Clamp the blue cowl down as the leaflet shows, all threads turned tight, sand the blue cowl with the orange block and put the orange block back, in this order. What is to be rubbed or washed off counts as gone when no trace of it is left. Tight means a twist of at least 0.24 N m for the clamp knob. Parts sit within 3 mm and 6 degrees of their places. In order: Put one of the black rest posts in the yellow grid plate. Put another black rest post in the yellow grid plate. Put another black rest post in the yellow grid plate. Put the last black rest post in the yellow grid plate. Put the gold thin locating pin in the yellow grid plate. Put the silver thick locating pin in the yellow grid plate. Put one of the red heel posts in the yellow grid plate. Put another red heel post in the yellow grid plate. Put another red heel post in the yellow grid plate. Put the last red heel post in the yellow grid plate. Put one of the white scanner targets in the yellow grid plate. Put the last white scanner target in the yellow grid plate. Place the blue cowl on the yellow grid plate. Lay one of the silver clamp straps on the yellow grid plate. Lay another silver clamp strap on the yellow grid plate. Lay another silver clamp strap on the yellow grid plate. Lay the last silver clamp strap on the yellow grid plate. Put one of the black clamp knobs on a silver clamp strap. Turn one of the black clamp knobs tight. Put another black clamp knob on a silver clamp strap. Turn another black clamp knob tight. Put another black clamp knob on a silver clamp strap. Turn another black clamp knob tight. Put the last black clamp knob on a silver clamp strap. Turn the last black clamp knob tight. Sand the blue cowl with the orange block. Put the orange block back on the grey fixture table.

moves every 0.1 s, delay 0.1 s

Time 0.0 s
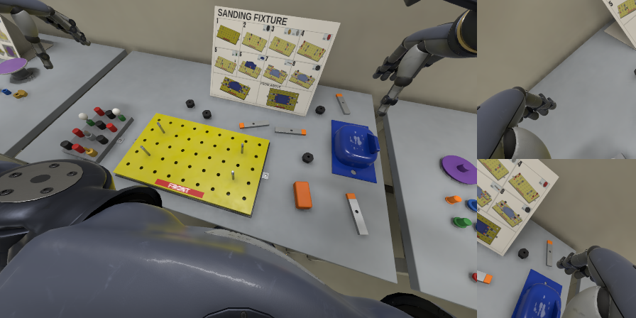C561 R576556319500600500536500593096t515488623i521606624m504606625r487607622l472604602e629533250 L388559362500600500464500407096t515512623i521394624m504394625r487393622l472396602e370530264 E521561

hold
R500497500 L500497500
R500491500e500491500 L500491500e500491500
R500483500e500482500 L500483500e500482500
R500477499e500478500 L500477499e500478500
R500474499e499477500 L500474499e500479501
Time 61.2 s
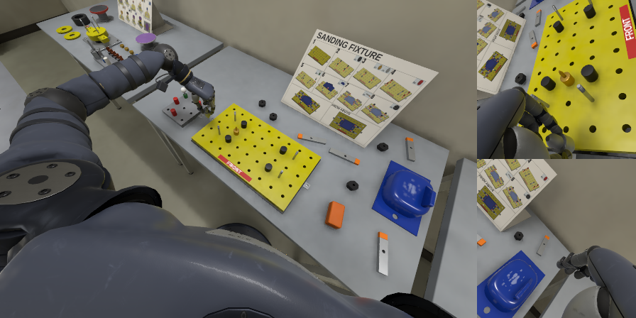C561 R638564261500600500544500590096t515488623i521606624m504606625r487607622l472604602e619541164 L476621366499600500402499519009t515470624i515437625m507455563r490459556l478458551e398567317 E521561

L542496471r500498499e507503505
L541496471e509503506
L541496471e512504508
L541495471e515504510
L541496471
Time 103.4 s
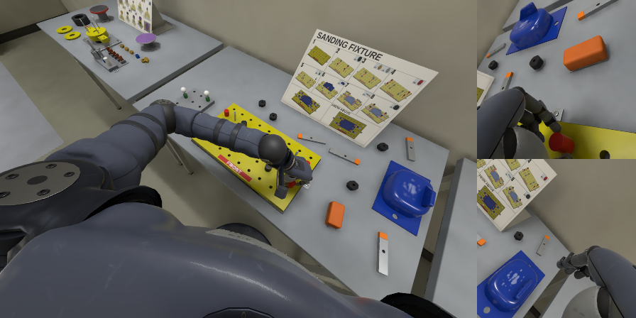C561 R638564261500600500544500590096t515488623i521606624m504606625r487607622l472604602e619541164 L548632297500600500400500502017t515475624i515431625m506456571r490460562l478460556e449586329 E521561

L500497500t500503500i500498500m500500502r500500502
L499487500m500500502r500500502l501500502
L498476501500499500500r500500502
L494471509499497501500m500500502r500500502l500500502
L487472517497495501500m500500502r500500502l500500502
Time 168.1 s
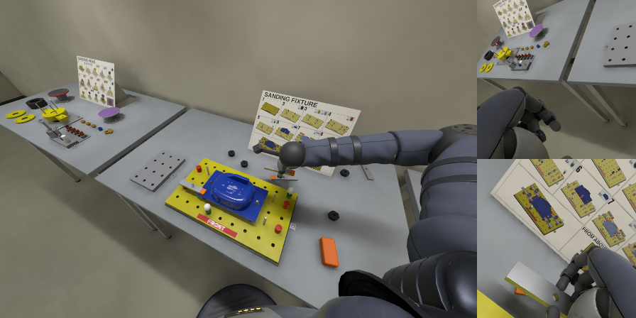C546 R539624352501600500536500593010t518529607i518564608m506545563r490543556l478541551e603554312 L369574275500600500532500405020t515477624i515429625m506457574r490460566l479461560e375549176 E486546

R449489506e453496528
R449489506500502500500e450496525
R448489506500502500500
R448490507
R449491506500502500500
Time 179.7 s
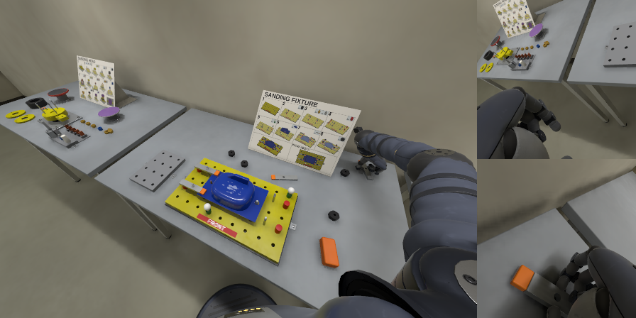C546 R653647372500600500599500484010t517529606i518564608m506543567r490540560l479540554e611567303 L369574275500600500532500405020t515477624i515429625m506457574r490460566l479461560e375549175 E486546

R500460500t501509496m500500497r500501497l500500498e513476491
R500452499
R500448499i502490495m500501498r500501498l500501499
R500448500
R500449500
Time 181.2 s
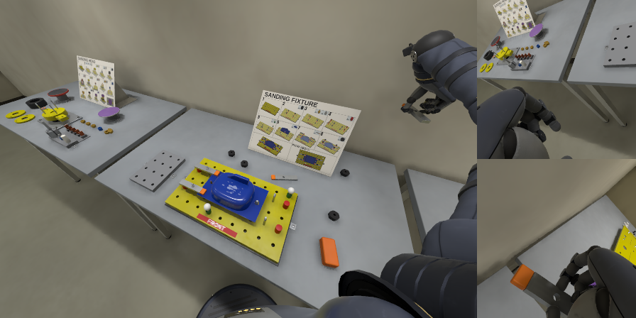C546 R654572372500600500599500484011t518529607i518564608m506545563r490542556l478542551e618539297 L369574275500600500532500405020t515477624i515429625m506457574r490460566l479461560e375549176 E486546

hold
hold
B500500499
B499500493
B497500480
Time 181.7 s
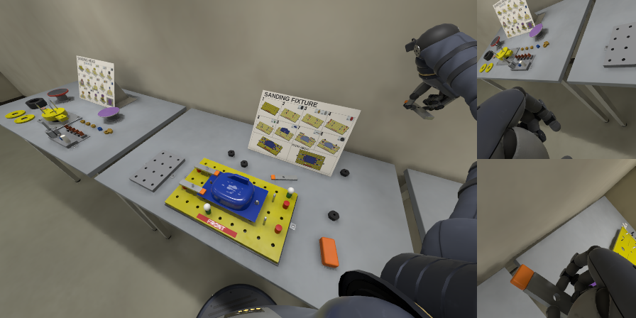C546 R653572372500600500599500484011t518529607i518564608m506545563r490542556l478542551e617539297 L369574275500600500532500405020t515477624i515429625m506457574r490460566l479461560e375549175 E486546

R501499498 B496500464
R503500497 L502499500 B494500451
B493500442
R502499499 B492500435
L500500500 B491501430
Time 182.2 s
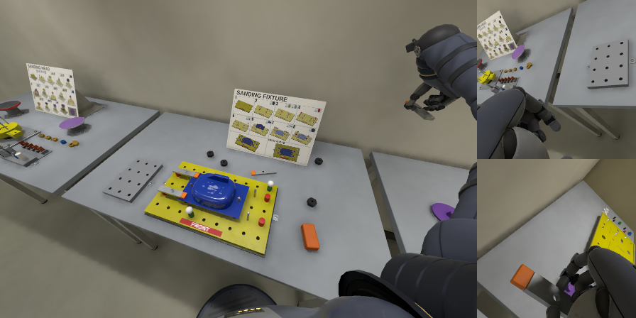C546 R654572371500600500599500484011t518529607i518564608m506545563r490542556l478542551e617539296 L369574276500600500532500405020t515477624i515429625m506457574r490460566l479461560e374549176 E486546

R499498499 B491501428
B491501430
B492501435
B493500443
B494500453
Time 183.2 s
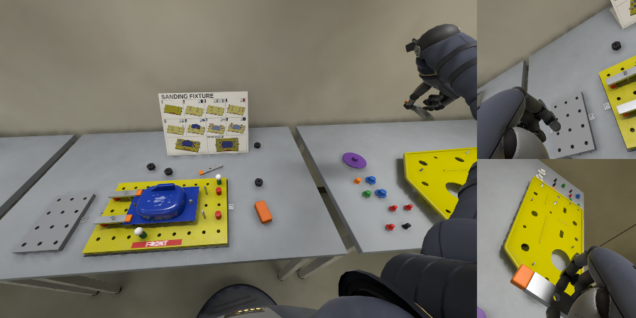C546 R653572372500600500599500484011t518529607i518564608m506545563r490542556l478542551e617539297 L369574275500600500532500405020t515477624i515429625m506457574r490460566l479461560e375549176 E486546

hold
Rt499509496i502489494r499501499
hold
hold
R499499500
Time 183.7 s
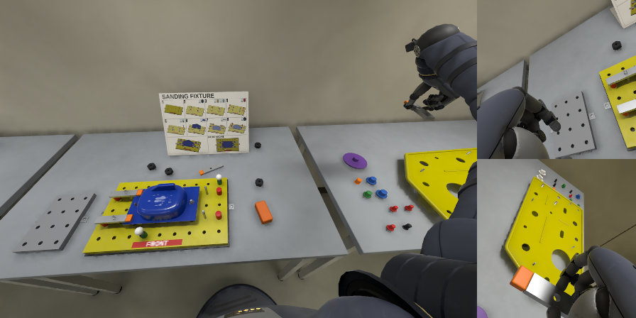C546 R654572372500600500599500484011t517529607i518564608m506545563r490543556l478542551e617539297 L369574275500600500532500405020t515477624i515429625m506457574r490460566l479461560e375549176 E486546

hold
hold
R486498495500496500500
R471498489500492500500
R460502485500489500500
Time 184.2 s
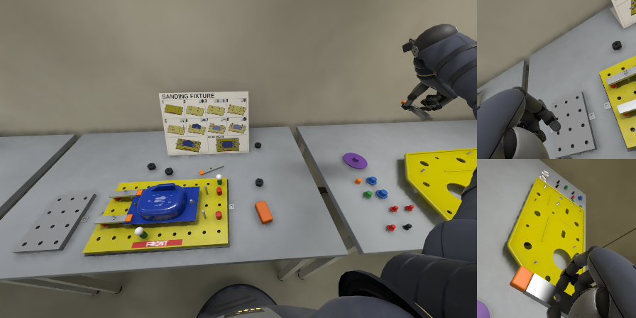C546 R645572369500600500600500492011t517529607i518564608m506545563r490543556l478542551e621540293 L369574275500600500532500405020t515477624i515429625m506457574r490460566l479461560e375549175 E486546

R453507483500487500500
R450511483500486500500
R451512483499486501500
R451513483499486501500
R451513483499487501500e504502493
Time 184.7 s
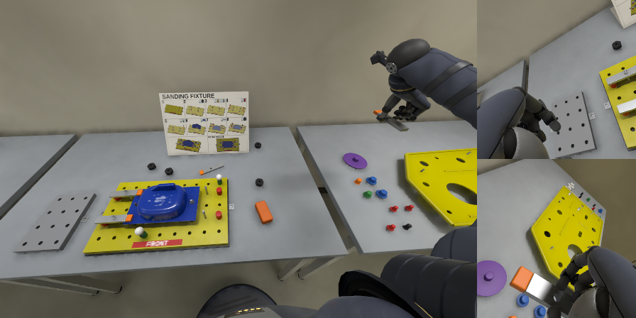C546 R621578361501600501599499516011t517529607i518564608m506545563r490543556l478542551e627546284 L369574275500600500532500405020t515477624i515429625m506457574r490460566l479461560e375549176 E486546

R451513483499487501500e502499496
R451513483500486501500
R451514483500486501500
R451514483499486501500
R451514484499486501500
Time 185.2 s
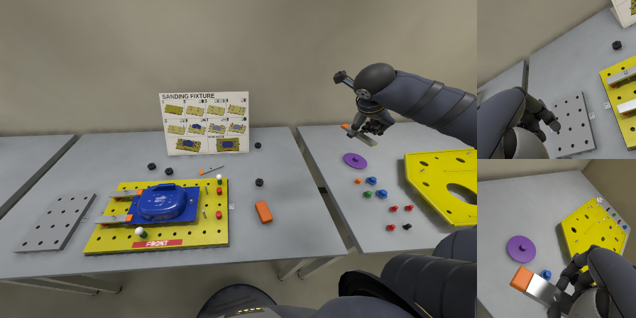C546 R591586351500600500590500543011t517529607i518564608m506545563r490543556l478542551e627546284 L369574275500600500532500405020t515477624i515429625m506457574r490460566l479461560e375549176 E486546

R451514484499486500500
R451514483499486500500e490495516
R451514483500487501500e488495518
R452514483500487501500e485496521
R452514484499486500500e482494524
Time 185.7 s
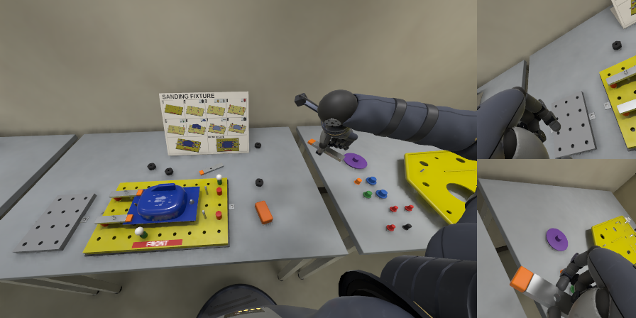C546 R567593343500600500578499563011t517529607i518564608m506545563r490543556l478542551e621544294 L369574275500600500532500405020t515477624i515429625m506457574r490460566l479461560e375549176 E486546

R452514484499486500500
R452514484500487501500
R452514484500487501500
R452514484500486500500
R453514483500486500500e461499529
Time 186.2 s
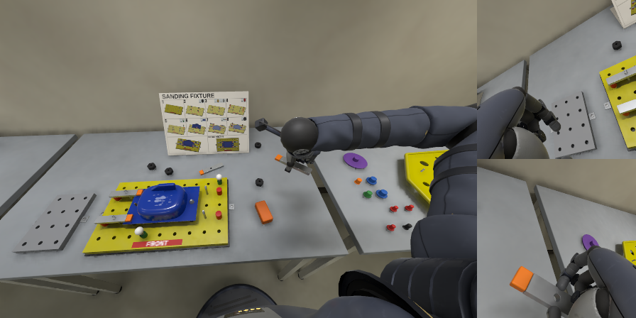C546 R538603333501600500557499582010t517529607i518564608m506545563r490543556l478542551e605543310 L369574275500600500532500405020t515477624i515429625m506457574r490460566l479461560e375549176 E486546

R453514483499486501500e459498526
R452514483499486501500e456493524
R453515484500487500500e452494522
R453514484500487500500e452500519
R452514484500486501500e453507515
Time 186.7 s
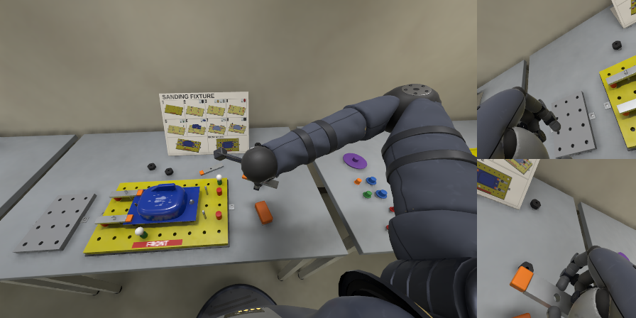C546 R511611324501600500533500594010t517529607i518564608m506545563r490543556l478542551e579542323 L369574275500600500532500405020t515477624i515429625m506457574r490460566l479461560e375549175 E486546

R453514484500486501500t501508497e452509511
R453515484500487501500e451510508
R453515484500487500500e454511506
R453516484500486500500e454511502
R454517484500486501500e458513499
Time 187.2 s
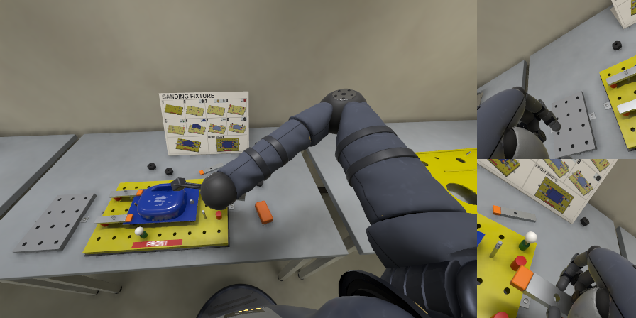C546 R487619317501600500510500599011t517529607i518563608m506545563r490543556l478542551e552548328 L369574275500600500532500405020t515477624i515429625m506457574r490460566l479461560e375549176 E486546

R458518485500487501500e463519497
R469519489500490501500e476521497
R482518494500494501500e484514497
R493511497500497500500e494508499
Re499501500
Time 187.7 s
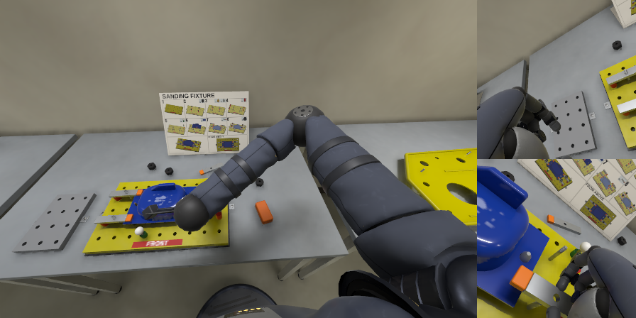C546 R472629311501600500494500600011t517529607i518563608m506545563r490543556l478542551e539556326 L369574275500600500532500405020t515477624i515429625m506457574r490460566l479461560e375549176 E486546

hold
R501500500500500501500
hold
hold
hold
R500500501500500501500
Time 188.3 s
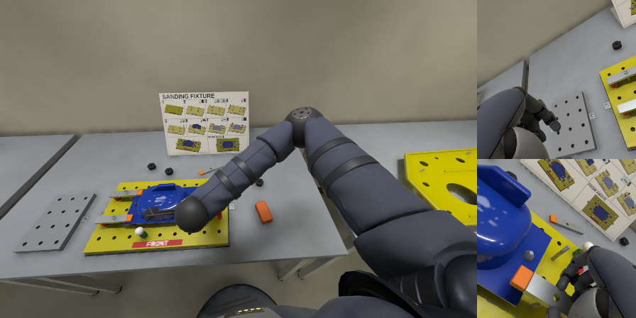C546 R472629311500600500494500600011t517529607i518563608m506545563r490543556l478542551e539556326 L369574275500600500532500405020t515477624i515429625m506457574r490460566l479461560e375549176 E486546

R500502502499500503500
R500504502
R501505501
R500505500
R500505499
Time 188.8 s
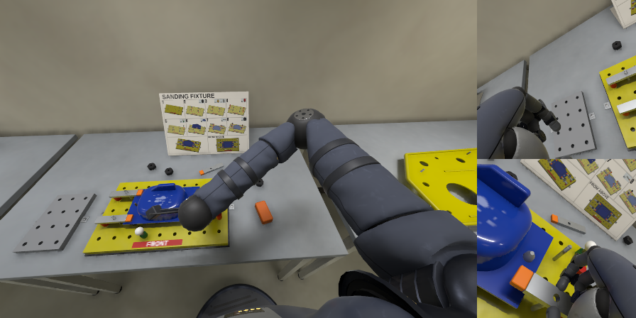C546 R472631312497600499494501600011t517529607i518563608m506545563r490543556l478542551e541558326 L369574275500600500532500405020t515477624i515429625m506457574r490460566l479461560e375549176 E486546

R500504499
R500504500
R500505500
R500505500
R500505500
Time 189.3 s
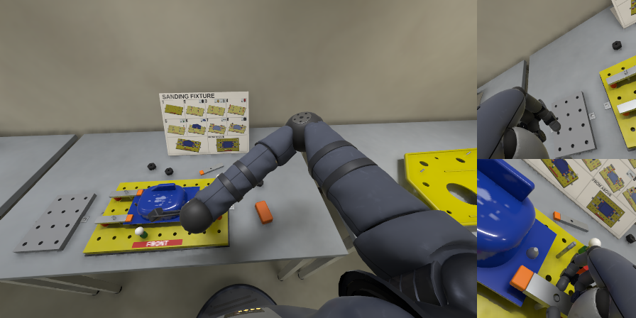C546 R472634312497600499494501600011t517529607i518563608m506545563r490543556l478542551e540560326 L369574275500600500532500405020t515477624i515429625m506457574r490460566l479461560e375549176 E486546

R500505499
R501504499
R500499500
hold
hold
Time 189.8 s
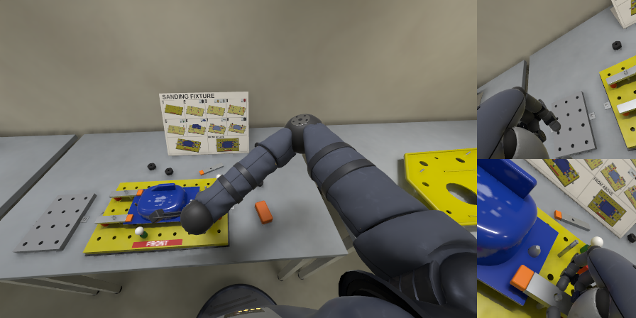C546 R472635312497600499494501600011t517529607i518563608m506545563r490543556l478542551e541560326 L369574275500600500532500405020t515477624i515429625m506457574r490460566l479461560e375549176 E486546

hold
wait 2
R500500499
R501501499
R501502499
hold
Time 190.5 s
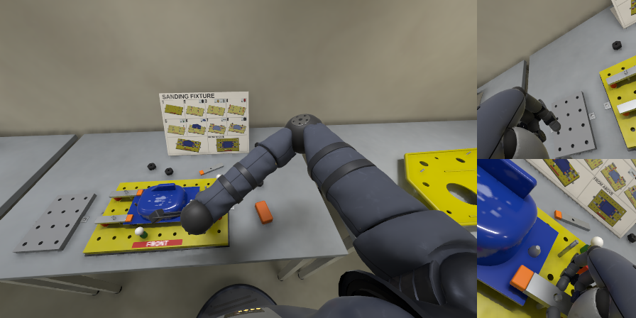C546 R472635312497600499494501600011t517529607i518563607m506545563r490543556l478542551e541560326 L369574275500600500532500405020t515477624i515429625m506457574r490460566l479461560e375549176 E486546

R500502500
hold
R501500500
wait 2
R500498499
hold
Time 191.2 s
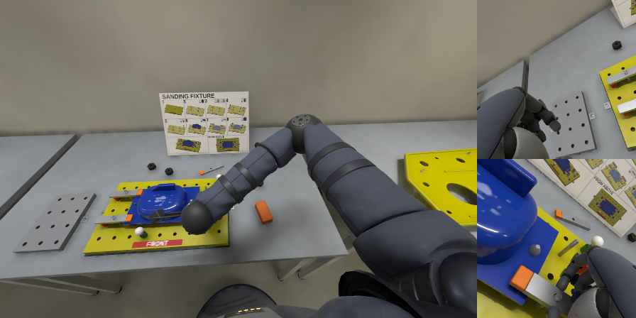C546 R472635312497600499494501600011t517529607i518563608m506545563r490543556l478542551e541560326 L369574275500600500532500405020t515477624i515429625m506457574r490460566l479461560e375549175 E486546

R500499500
R500501500
R500502500
R500502500
R500502500
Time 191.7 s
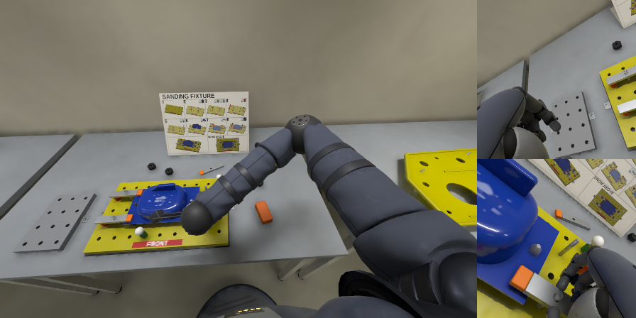C546 R472636312497600499494501600011t517529607i518563608m506545563r490543556l478542551e541561326 L369574275500600500532500405020t515477624i515429625m506457574r490460566l479461560e375549176 E486546

R500502500
R500502500
R500502500
R500502500
R500502500
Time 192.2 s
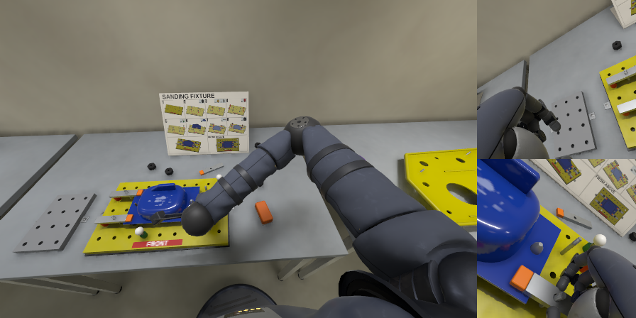C546 R472637312497600499494501600011t517529607i518563608m506545563r490543556l478542551e540562326 L369574275500600500532500405020t515477624i515429625m506457574r490460566l479461560e375549176 E486546

R500502499
R501502499
R500503500
hold
R501503499
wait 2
R501502500
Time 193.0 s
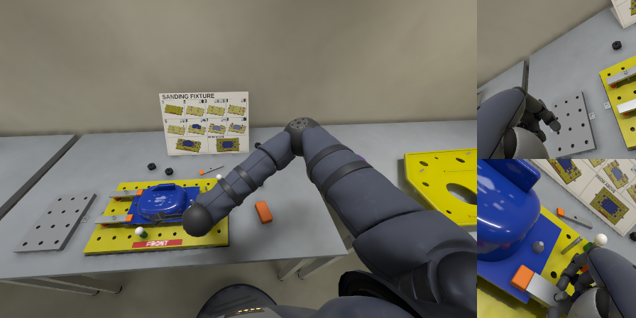C546 R472637312497600499494500600011t517529607i518563607m506545563r490543556l478542551e540562326 L369574275500600500532500405020t515477624i515429625m506457574r490460566l479461560e375549176 E486546

R500499500500500500500
Rt500509496
R500500500
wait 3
Rt500507497i502492496
Rt500502499i501497499
R500501500t500499500i500501500
Rt500497500i499502500
Rt499496500i499504500
Rt499495501i499504500
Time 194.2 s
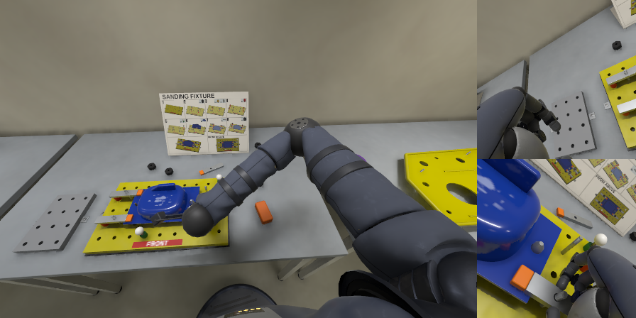C546 R472637312497600499494500600013t517527607i518565608m506545563r490543556l478542551e540563326 L369574275500600500532500405020t515477624i515429625m506457574r490460566l479461560e375549176 E486546

Rt499495500i499507500m500499505r500498504l500499504
Rm500499506r500499503l500499503
Rt500498499m500500506r500498507l501498506
Rm500500506r500499504l500500503
Rm500499505l500500503
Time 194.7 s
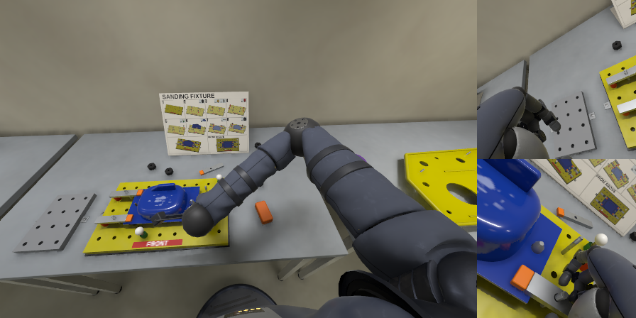C546 R472638312497600499494500600023t517521607i517572608m506544570r490540562l478540556e540563326 L369574275500600500532500405020t515477624i515429625m506457574r490460566l479461560e375549176 E486546

R500499500m500499504r500500502l500500502
Rr500500502
Rm500500501
R500497500t500499500i500501500r500500502l501500501
R501488500
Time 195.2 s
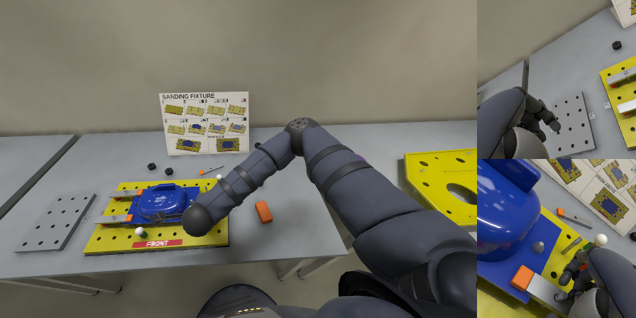C546 R472637312497600499494500600022t517521607i517572608m506543574r490540564l478540558e540562326 L369574275500600500532500405020t515477624i515429625m506457574r490460566l479461560e375549176 E486546

R501478502
R500475510500497500500r500500501l500499501
R499477520500495500500e514479503
R498486534500493499500e519481503
R498496546500491499500e522489502
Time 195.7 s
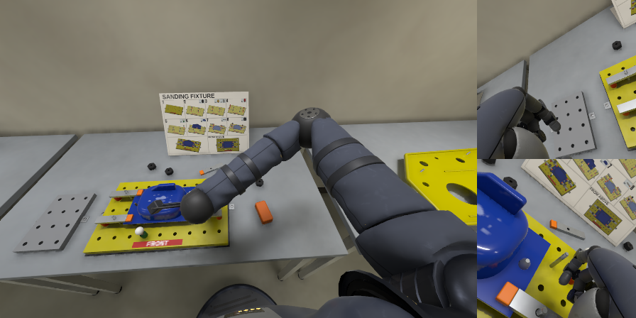C546 R472626319497600499489500599024t517520607i517573608m506543574r490540566l478539560e547553328 L369574275500600500532500405020t515477624i515429625m506457574r490460566l479461560e375549176 E486546

R498503550500491500500e521496502
R498505551501491500500e518499501
R499507550501491500500e512501500
R499509550500491500500e509503501
R498510550500490500500e504504500
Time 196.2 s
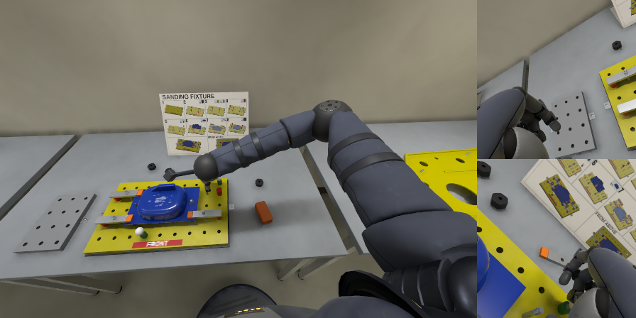C546 R471628346499600499472501596024t517520607i517573608m506543574r490540566l478539560e555552328 L369574275500600500532500405020t515477624i515429625m506457574r490460566l479461560e375549176 E486546

R498513549501491500500e499507500
R498516547501491500500e494509500
R498518543501491500500
R499520532501493500500
R500520518501495500500
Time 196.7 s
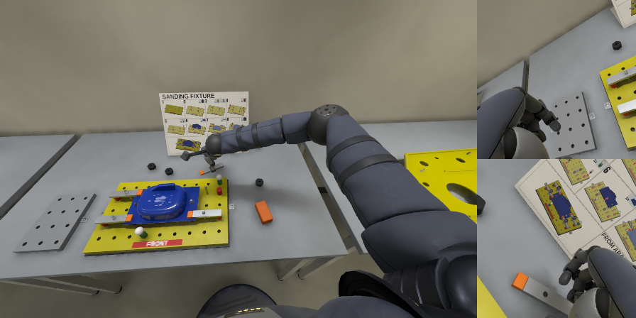C546 R470636371500600499456501590024t517520607i517573608m506543574r490540566l478539560e552558328 L369574275500600500532500405020t515477624i515429625m506457574r490460566l479461560e375549176 E486546

R500513507
hold
hold
hold
R501514500
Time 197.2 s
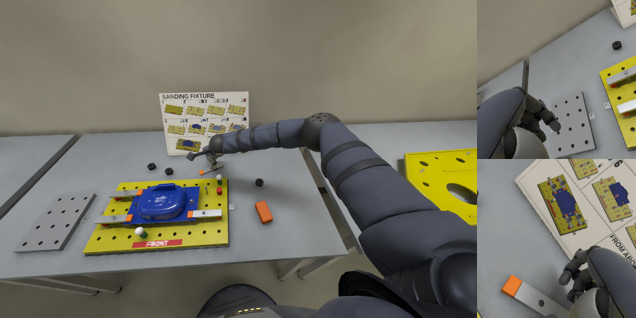C546 R470641374500600500453500588024t517520607i517573608m506543574r490540566l478539560e551560328 L369574275500600500532500405020t515477624i515429625m506457574r490460566l479461560e375549176 E486546

R501526500t500505500i500496500
R501525500t500503499i500497499
R501517500t500503500i500497500
R500508500t500501499i500498499
R500502500t500505499i501495498m500500497r500500497l501501498
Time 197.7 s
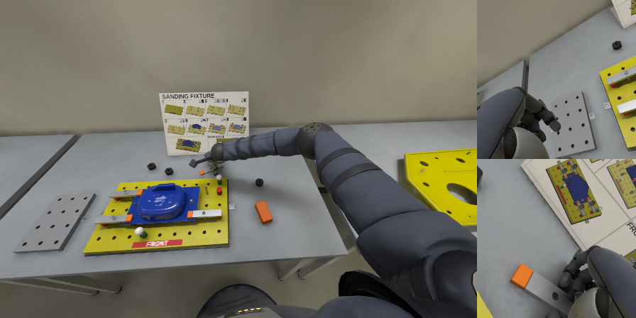C546 R470651374500600500453500588018t517524606i517570607m506543574r490540566l478539560e550567326 L369574275500600500532500405020t515477624i515429625m506457574r490460566l479461560e375549176 E486546

Rt500499500i500499500m500500501r501500500l501500500
Rt500502500i500497500m500500499r500500499l501500499
Rt501504499i501495499m500500497r500500497l500500497
Rt501508498i501492497m500500497r500500497l501500497
Rt501507498i501492497m500500497r500500497
